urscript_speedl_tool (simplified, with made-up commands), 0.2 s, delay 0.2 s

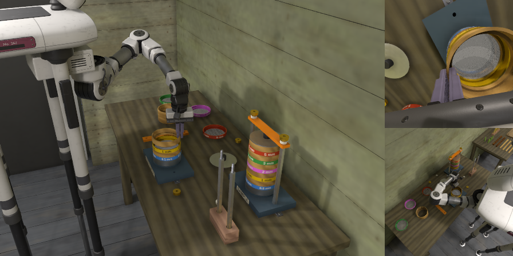R -55 763 1310, -1 100 -1, -99 -1 -15, 4. Base. Camera 1673, 0 49 87, 100 0 0

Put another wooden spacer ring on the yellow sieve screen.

speedl(in_tool([0.002, -0.002, 0.023, 0.00, 0.00, 0.00]), a=5)
rq_move(254)
set_base([0.000, 0.000, 0.00])
